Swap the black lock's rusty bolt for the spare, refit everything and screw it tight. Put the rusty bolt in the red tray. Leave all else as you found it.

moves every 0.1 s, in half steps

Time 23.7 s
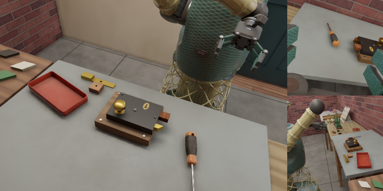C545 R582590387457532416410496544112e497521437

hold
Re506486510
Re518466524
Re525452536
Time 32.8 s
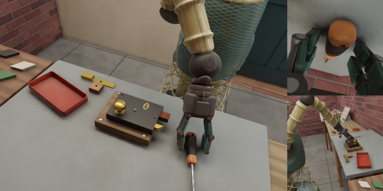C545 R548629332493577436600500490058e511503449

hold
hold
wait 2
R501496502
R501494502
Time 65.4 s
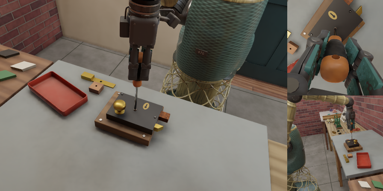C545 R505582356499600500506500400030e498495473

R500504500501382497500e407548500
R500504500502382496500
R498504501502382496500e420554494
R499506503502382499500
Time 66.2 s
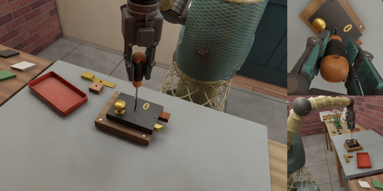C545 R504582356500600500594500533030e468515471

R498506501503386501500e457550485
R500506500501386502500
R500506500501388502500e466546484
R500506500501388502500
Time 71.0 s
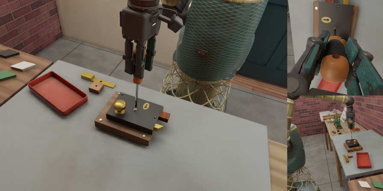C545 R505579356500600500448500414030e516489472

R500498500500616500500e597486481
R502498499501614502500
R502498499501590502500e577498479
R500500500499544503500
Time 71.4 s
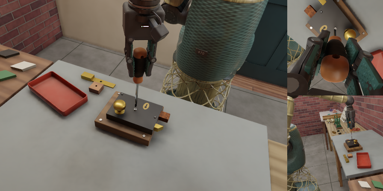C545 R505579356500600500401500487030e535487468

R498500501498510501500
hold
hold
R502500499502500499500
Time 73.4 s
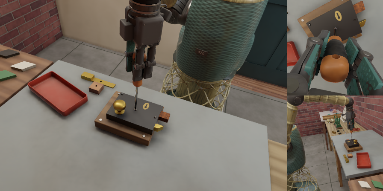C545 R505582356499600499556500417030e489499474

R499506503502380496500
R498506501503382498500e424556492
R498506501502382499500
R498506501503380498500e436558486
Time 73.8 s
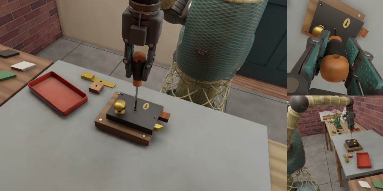C545 R505582356499600499599501489030e474510473

R498506501503380498500
R498506501502382499500e450554485
R500506500502386499500
R500506500502388499500e459550484
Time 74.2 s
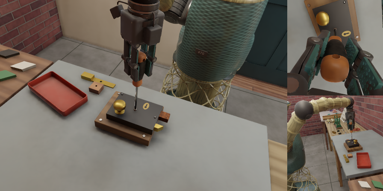C545 R504582356500600499573501568030e464520471

R499506498503386501500
R499506498502386499500e465550482
R500506500502386499500
R500506500502386499500e470548483
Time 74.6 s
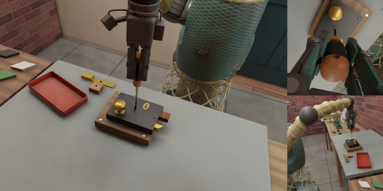C545 R504582356499600500499500600030e458529467

R500506500502386499500
R500506500502388499500e475546483
R501506502500390500500
R503506501501390502500e480540484
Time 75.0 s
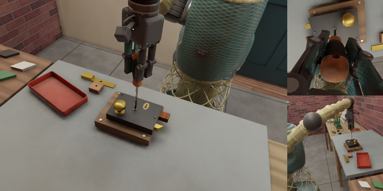C545 R504581356499600499426500567030e453537465

R502506499503392501500
R500506500502392499500e483540485
R498506501502392499500
R499506503502398499500e485538488
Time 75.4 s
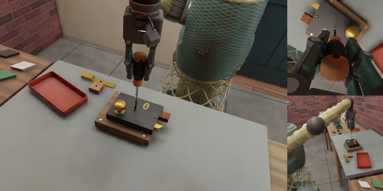C545 R505581356499600499400499494030e450544462

R500506500502436499500
R500506500502474499500
hold
hold
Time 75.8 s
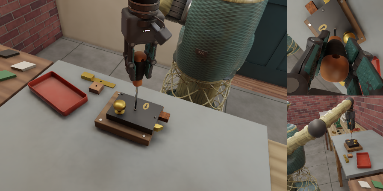C545 R505581356500600499406499466030e448547461

R502494499503516501500
R502484499503536501500
R502480499500566500500e512474504
R500486500500594500500e512470511
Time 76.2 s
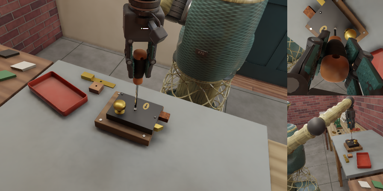C545 R505579356500600500400500493030e450544461

R497494499500606500500e515466512
R499496498500610500500
R502496499500610500500e517462515
R501498502500608500500
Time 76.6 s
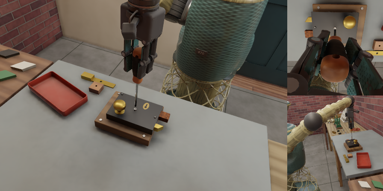C545 R504578356500600500419499559030e454536464

R498500501500610500500e519466514
R500498500500610500500
R501498502500610500500e523464514
R501498502500610500500
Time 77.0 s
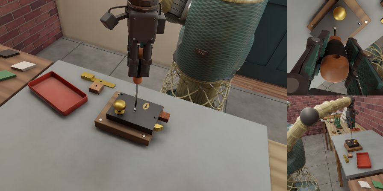C545 R504579356500600501497499600030e459528467

R501498502500610500500e526460514
R501498502500612500500
R501498502500616500500e533456515
R501498502500616500500
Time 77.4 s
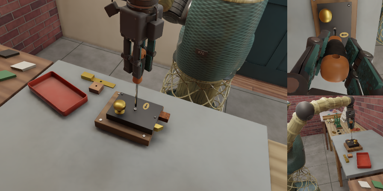C545 R504579356501600500572499569030e465519470

R501498502500614500500e541456512
R503498501500614500500
R503498501500614500500e549454509
R503498501500614500500
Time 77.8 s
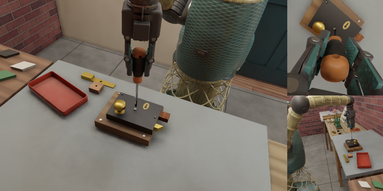C545 R505579356501600500600499491030e475509473

R500500500500614500500e559456507
R501498502500616500500
R503498501500616500500e570456503
R504496500500614500500
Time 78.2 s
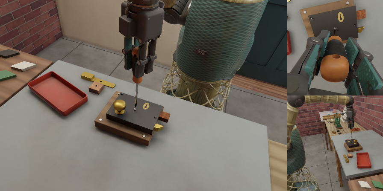C545 R505579357501600499559499419030e488500475

R502500499500614500500e578460496
R502498499502616499500
R502498499502616499500e587468492
R502498499500616500500
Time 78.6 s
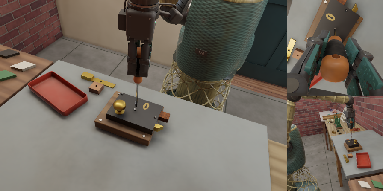C545 R505579356501600500477500403030e506492473

R502498499501614502500e594476488
R502498499501614502500
R499500498500614500500e596486479
R499500498500614500500
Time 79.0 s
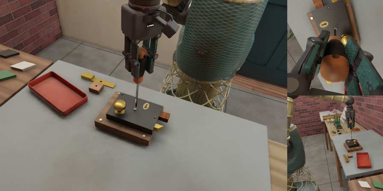C545 R505579356500600500412500453030e526487470

R500498500501590502500e575498480
R502498499499544503500
hold
R498500501500500500500
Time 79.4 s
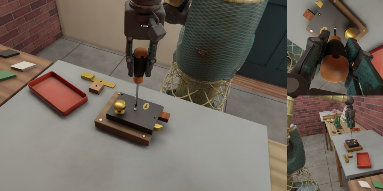C545 R505579356499600499400499492030e537487468

hold
R500502500
R498506501
R497514502
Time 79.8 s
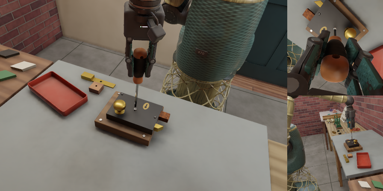C545 R505579356499600500400499492030e536487467

R498520501
R501516502500474500500
R501508502500428500500
R499508503500394500500e407506521
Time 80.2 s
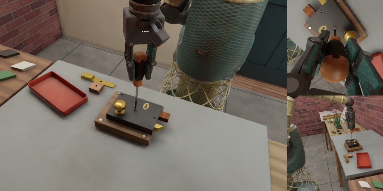C545 R505582356499600499405499469030e531487468

R498508501502382499500e389514523
R498508501502380499500e389520519
R498508501502380499500e393526514
R498508501502382499500e396532512
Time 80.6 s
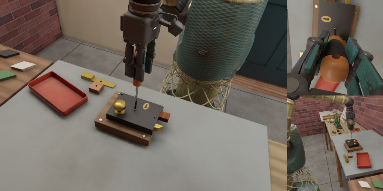C545 R505582356499600499452499412030e510491473

R498508501501380497500e398538508
R498508501501380497500e402542506
R498508501502380499500e406548501
R498508501502380499500e412552496
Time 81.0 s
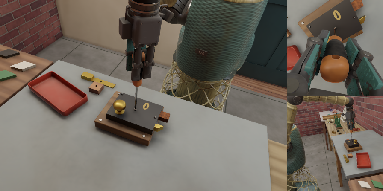C545 R505582357499600499537499407030e490498474

R498508501503382498500e419552492
R498508501503380498500e424554489
R498508501504380500500e432554486
R500508500504380500500e438556485
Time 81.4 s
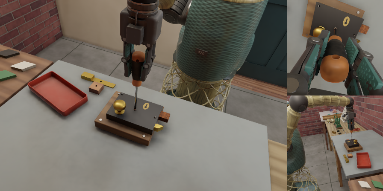C545 R504581356500600499598500479030e475509473

R498508501503382501500e445554485
R498508501503384501500e452552483
R500510500503384501500e456550483
R500510500503386501500e462548481
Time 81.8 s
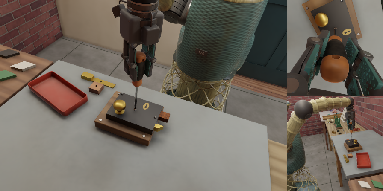C545 R504581356500600499580500560030e465519471

R500510500503386501500e465548482
R500510500503386501500e468548483
R498510501503386501500e470546483
R500510500501386502500e472546482
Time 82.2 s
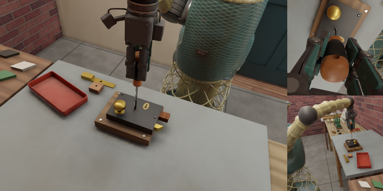C545 R504581356500600499509501600030e458528468

R501510502501386502500e473544484
R500510500501386502500e476542485
R498510501503388501500e479542485
R498510501503390501500e480540487
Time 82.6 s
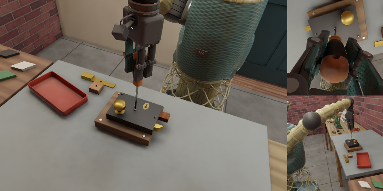C545 R505581356500600499441500580030e453537465

R498510501501392502500e480540487
R498510501501392502500e481538486
R498510501503392501500e484538486
R498510501503392501500e486538485
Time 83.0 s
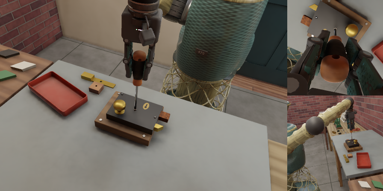C545 R504581357500600499400500504030e449544463

R498510501503416501500e490530488
R500510500503458501500
R500510500
hold
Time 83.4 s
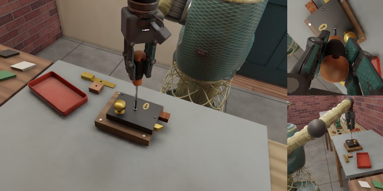C545 R504581357500600499406500467030e448547462

hold
R500498500
R499486503503502501500
R496478517503516501500
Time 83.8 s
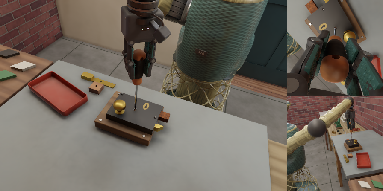C545 R504581357500600499406500467030e448547462

R489478535503534501500
R475490561502560499500e475488558
R457502582502582496500e460496587
R436510593502592496500e454500603
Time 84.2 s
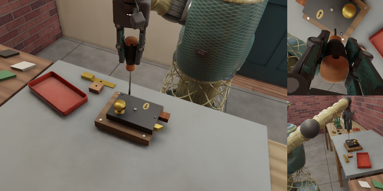C545 R497579371501600501401501517030e444544474

R425514591502592496500e456504609
R416520580502592496500e459512607
R409524570502590496500e465518601
R405528556502590496500e470522588
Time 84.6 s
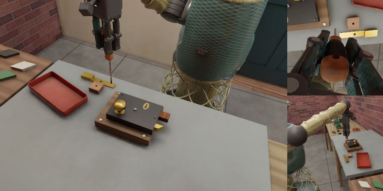C545 R479584388504600499434503575030e435546497

R411534540502586496500
R433528521501568497500
R459518510499544498500
R484506501500520500500
